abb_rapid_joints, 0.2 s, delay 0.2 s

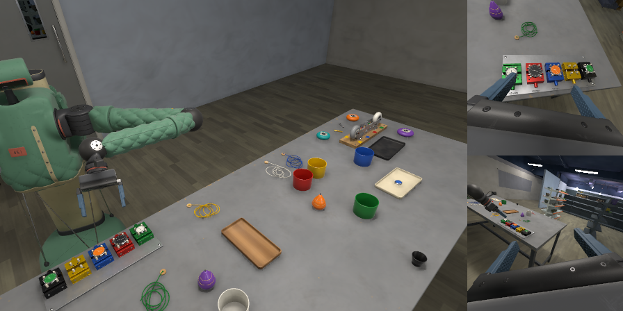R joints 32 42 13 134 -97 68 -24, 624 -312 296, 68 73 -7, 68 -59 44, 110. L joints 88 67 -76 129 -125 75 64, 738 298 128, 74 -4 -67, -2 -100 4, 110. Torso joints 482. Base. Camera 1558 427 768, -78 32 -54, 40 91 -4
T_ROB_R: MoveAbsJ [32.0,42.0,13.3,133.7,-96.7,68.4,-23.9], vmax, fine, tool0;
T_ROB_R: g_MoveTo 110.0;
T_ROB_L: MoveAbsJ [88.1,66.7,-76.1,128.8,-124.6,74.9,64.4], vmax, fine, tool0;
T_ROB_L: g_MoveTo 110.0;
Set_torso [482.2];
Set_base [0.0,0.0,0.0];

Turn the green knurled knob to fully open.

T_ROB_R: MoveAbsJ [31.7,41.9,13.4,133.8,-96.7,68.4,-24.0], vmax, fine, tool0;
T_ROB_L: MoveAbsJ [95.0,67.7,-85.3,128.5,-127.4,77.0,70.8], vmax, fine, tool0;
Set_torso [483.3];
